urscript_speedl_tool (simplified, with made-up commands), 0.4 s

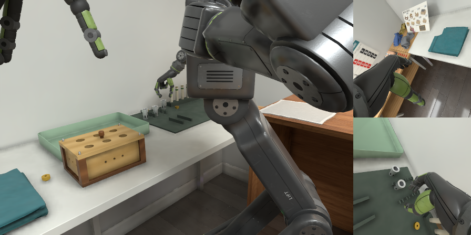R -71 314 1350, 0 100 0, -99 0 12, 37, tips 15 21 125, 24 72 125, 6 72 125, -10 40 66, -21 39 60. L -157 17 332, 1 100 0, 99 -1 12, 96, tips 15 12 123, 21 -106 124, 4 -106 125, -13 -107 122, -28 -104 102. Base. Camera 1192, -1 31 95, 100 3 0

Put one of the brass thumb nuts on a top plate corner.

right: speedl(in_tool([-0.205, -0.081, 0.083, 0.01, 0.01, 0.53]), a=5)
right: rq_move(158)
right: set_thumb([0.000, 0.000, 0.000])
right: set_index([0.000, 0.000, 0.000])
right: set_middle([0.000, 0.000, 0.000])
right: set_ring([0.000, 0.000, 0.000])
right: set_little([0.000, 0.000, 0.000])
left: speedl(in_tool([0.000, 0.000, 0.000, 0.00, 0.00, 0.00]), a=5)
left: rq_move(0)
left: set_thumb([0.000, 0.000, 0.000])
left: set_index([0.000, 0.000, 0.000])
left: set_middle([0.000, 0.000, 0.000])
left: set_ring([0.000, 0.000, 0.000])
left: set_little([0.000, 0.000, 0.000])
set_base([0.000, 0.000, 0.000])
